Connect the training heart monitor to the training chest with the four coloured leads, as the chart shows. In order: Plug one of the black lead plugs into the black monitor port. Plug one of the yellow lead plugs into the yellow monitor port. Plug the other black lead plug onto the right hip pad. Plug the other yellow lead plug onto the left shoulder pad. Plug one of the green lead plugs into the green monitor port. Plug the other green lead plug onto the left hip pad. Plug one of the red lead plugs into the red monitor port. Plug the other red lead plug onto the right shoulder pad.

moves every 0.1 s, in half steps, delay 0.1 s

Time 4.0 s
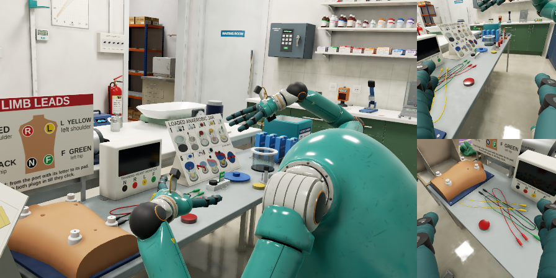C513 R531556567414549486484501599126t500425646i512574647m488574647e641560603 L495585480531507595594511469126t500575645i512426647m488426647e517632387

hold
R502492499 L500492500
R502476499501500502500e487502509 L500476500501500502500e501482504
R503458500e481492511 L502460499e505464506
R504446499501500502500e484474509 L502448499500500503500e502452506
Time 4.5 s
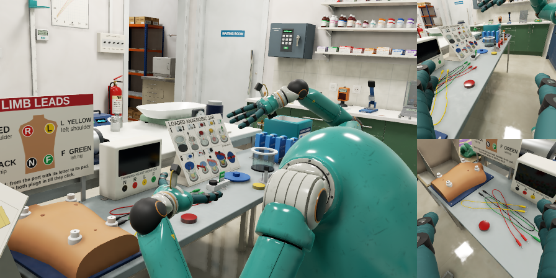C513 R531552567414548486484500599126t500425646i512574647m488574647e640560604 L495581479531507595594512469126t500575645i512426647m488426647e516631387

R504446499e487466506 L502444499e498450504
R502450499501500502500e494462502 L502450499501500502500e503450503
R500458500e502460499 L500460500e510454502
R500462500e503460497 L500462500e511454501
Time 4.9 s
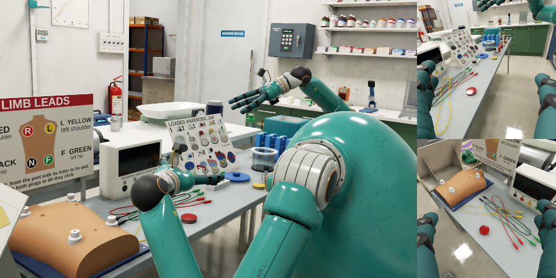C513 R531540566413548486483499599126t500425646i512574647m488574647e637553605 L495570479531507595594513469126t500575645i512426647m488426647e516620388

R498466501e502462496 L500466500499500498500e513454500
R495482504497502497500e506466495 L498482501497500497500e523458499
R494502505498502494500e500486497 L497502503497500497500e521476498
R497510503
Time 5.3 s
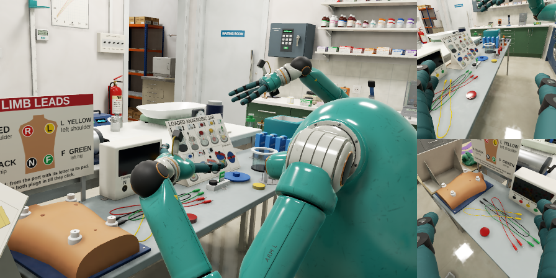C513 R531534567414548486484500599126t500425646i512574647m488574647e638545605 L495563480531507595594512468126t500575645i512426647m488426647e519610388

hold
L500494500500500500500
hold
E501502
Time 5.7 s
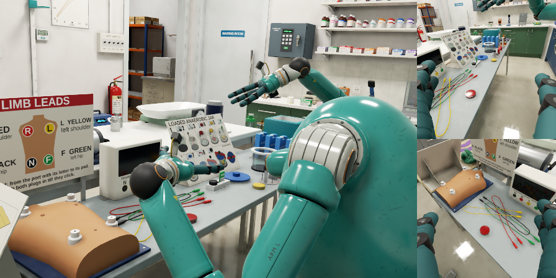C513 R531536567414550486484501599126t500425646i512574647m488574647e637545605 L495565480531507595594510468126t500575645i512426647m488426647e521610388

E511513
E525530
E532538
E526530
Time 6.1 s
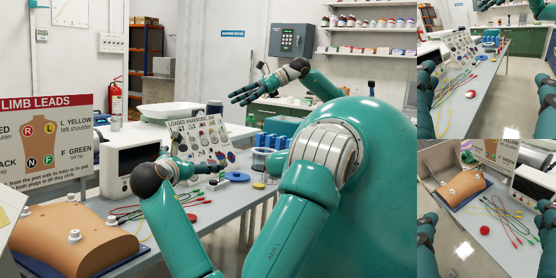C513 R531536567414550486484501599126t500425646i512574647m488574647e637545605 L495565480531507595594510468126t500575645i512426647m488426647e521609388

hold
hold
hold
hold
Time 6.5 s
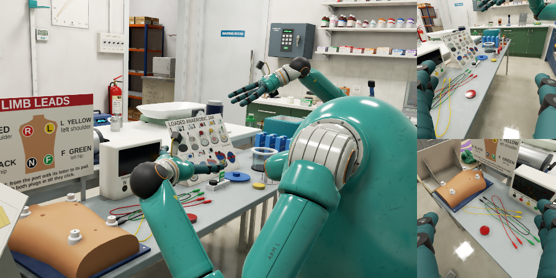C513 R531536567414550486484501599126t500425646i512574647m488574647e637545605 L495565480531507595594510468126t500575645i512426647m488426647e521609388

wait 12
B501498500
B502495500
B503491500
R499500503 B505488500
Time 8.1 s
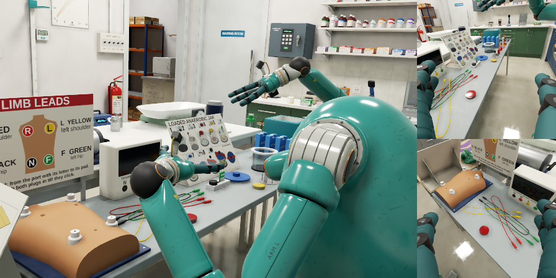C513 R531535568414550486484500599126t500425646i512574647m488574647e637545606 L495565481531507595594510468126t500575645i512426647m488426647e521609389

B507485500
B508481500
B509478500
L501500502 B510475500
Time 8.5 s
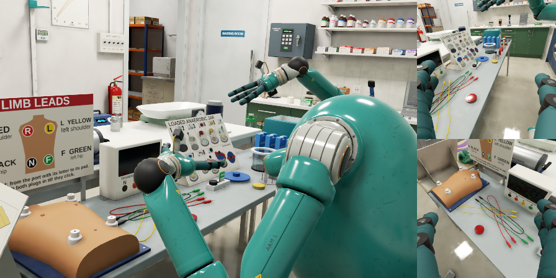C513 R531535576414550486484500599126t500425646i512574647m488574647e638545613 L495565489531507595594510468126t500575645i512426647m488426647e521609396

B511473500
B512470500
B513468500
B514466500
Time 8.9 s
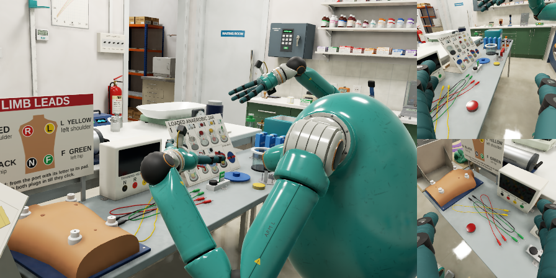C513 R532535589414550486484500599126t500425646i512574647m488574647e639545625 L497565502531507595594510468126t500575645i512426647m488426647e522609409

B515465500
B516463500
B516462500
B516462500
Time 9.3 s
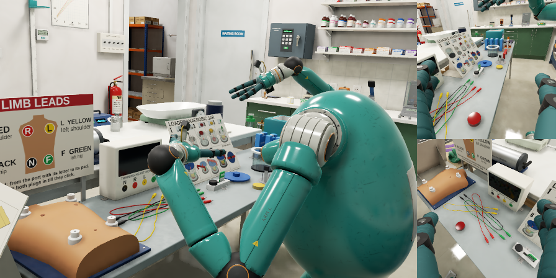C513 R534535607414550486484501599126t500425646i512574647m488574647e640545642 L498565519531507595594510468126t500575645i512426647m488426647e524609425

B516462500
B516462500
B515462500
B515462500
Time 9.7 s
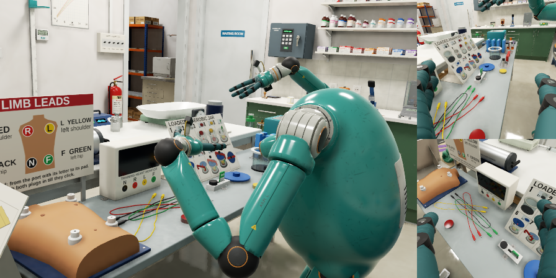C513 R535535625414550486484501599126t500425646i512574647m488574647e642545660 L499565537531507595594510468126t500575645i512426647m488426647e525609444

B515463499
B515465499
B514467500
B513468501
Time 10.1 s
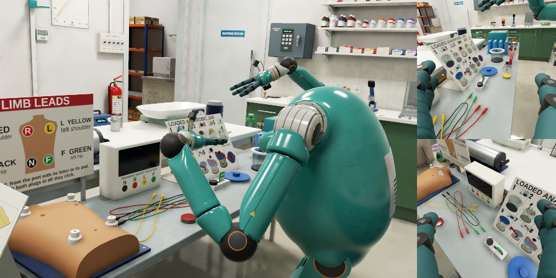C513 R537535642414550486484501599126t500425646i512574647m488574647e643545678 L501565555531507595594510468126t500575645i512426647m488426647e526609461

B512470500
B511473500
B510476500
B509479500
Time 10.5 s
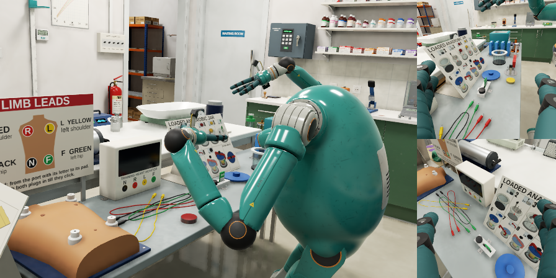C513 R538535656414550486484501599126t500425646i512574647m488574647e644545692 L502565569531507595594510468126t500575645i512426647m488426647e528609475

B508482500
B506485500
B505488500
B503492500
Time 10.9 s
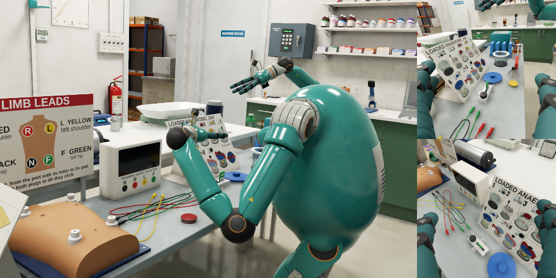C513 R538535664414550486484501599126t500425646i512574647m488574647e645545701 L503565577531507595594510468126t500575645i512426647m488426647e528609484

B502495500
hold
hold
hold
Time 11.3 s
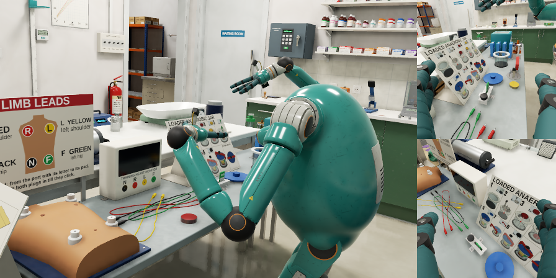C513 R539535666414550486484501599126t500425646i512574647m488574647e645545703 L503565579531507595594510468126t500575645i512426647m488426647e529609487

E514504
E541512
E575523
E600531
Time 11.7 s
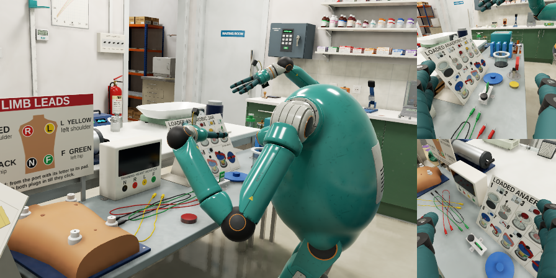C513 R539535666414550486484501599126t500425646i512574647m488574647e645545703 L503565578531507595594510468126t500575645i512426647m488426647e529609487

E610534
E599530
E570521
hold
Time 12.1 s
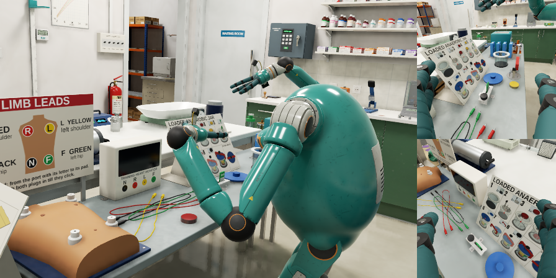C513 R538535666414550486484501599126t500425646i512574647m488574647e645545703 L503565578531507595594510468126t500575645i512426647m488426647e529609487

hold
hold
hold
hold
hold
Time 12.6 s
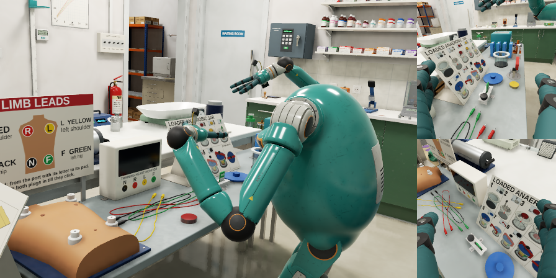C513 R539535666414550486484501599126t500425646i512574647m488574647e645545703 L503565578531507595594510468126t500575645i512426647m488426647e529609487

Lt500499500i500501500m500501500
L502492502502502492500t500491500i500509500m500509500
L504486506507506484500t500488500i500512500m500512500
L506480508509510478500t500489500i500511500m500511500
L506476508509510474500t500492500i500511500m500511500
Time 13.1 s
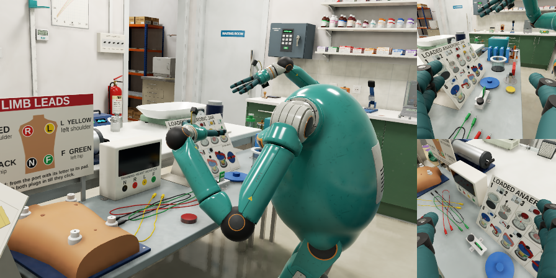C513 R539535666414550486484501599126t500425646i512574647m488574647e645545703 L503563579534502594594504466112t500565646i512436647m488436647e528610488

L508474508510512470500t500494500i500511500m500511500
L506474506510514466500t500494500i500511500m500511500
L504476506508514464500t500494500i500511500m500511500
L504478506506512464500t500493500i500511496m500511496
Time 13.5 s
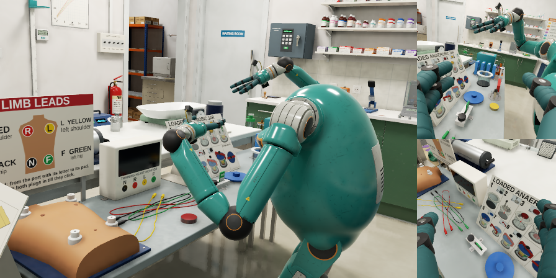C513 R539535666414550486484501599126t500425646i512574647m488574647e645545703 L505557581542486590589485456090t500557646i512449647m488449647e527611493

L502478504504512464500t500492499i500511491m500511491
L500480502502514464500t500492500i500513485m500513485
L498482502500514464500t500491497i500511488m500511488
L498484502500512464500t500491493i500511493m500511493
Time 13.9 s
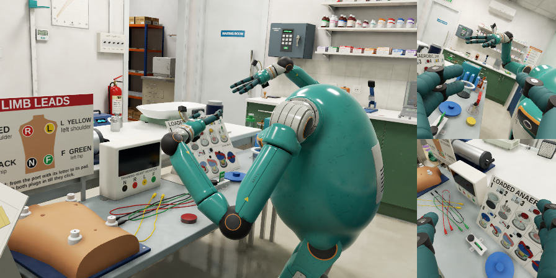C513 R539535666414550486484501599126t500425646i512574647m488574647e645545703 L505552582545473585577463448064t500548646i512466635m488466635e528613496

L496486502500512464500t500491489i500510497m500510497
L494488502498512464500t500488487i500511499m500511499
L492488502496510464500t500490491i500505500m500505500
L490490501496510464500t500492495i500505500m500505500
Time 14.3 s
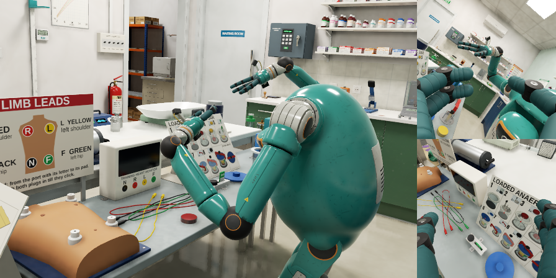C513 R539535666414550486484501599126t500425646i512574647m488574647e645545703 L504548582543461581559444442038t500533633i512478631m488478631e528613497

L490490501496510464500t500494498i500504500m500504500
L488492503496510462500t500495500i500503500m500503500
L488494503494510464500t500491500
L486494503494510464500t500494500
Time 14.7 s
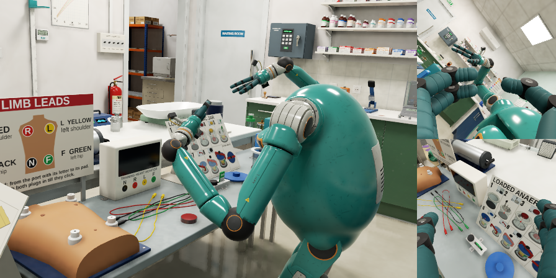C513 R539535666414550486484501599126t500425646i512574647m488574647e645545703 L502546582537453580536428441026t500525630i512482631m488482631e529614496

L484496503494508464500t500495500
L482498503494508464500t500500499i500502499m500502499
L482498503494508464500t500498499i500503499m500503499
L482498505492508464500t500499500i500499500m500499500
